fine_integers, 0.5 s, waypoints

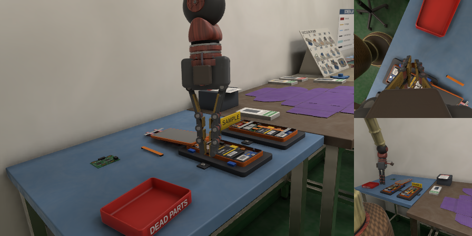R 317 413 866, -11 7 -99, 60 80 -1, 9. Base. Camera -174 650 1088, 91 -32 -28, -35 -93 -8
31670,41316,86557,-9524,-28578,-535,905,0,0,0

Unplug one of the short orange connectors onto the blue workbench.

28516,43978,84328,-16800,-25174,-1077,0,-4,49,3
